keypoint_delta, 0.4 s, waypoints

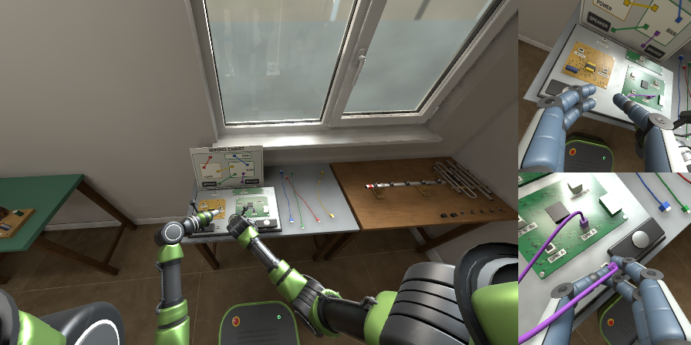R -47 846 406, 41 84 35, 85 -20 -49, 0, tips 0 2 140, 12 16 150, -12 -2 142. L -225 713 385, 1 78 62, 93 -23 28, 23, tips 0 20 145, 12 -20 147, -12 -20 147. Base. Camera 1668, 0 74 67, 100 0 0

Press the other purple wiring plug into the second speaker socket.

R495503509509501486507500484t500518489i500466483m500488492 L501500500495502498503500500t500500500i500500500m500501500 B500500500
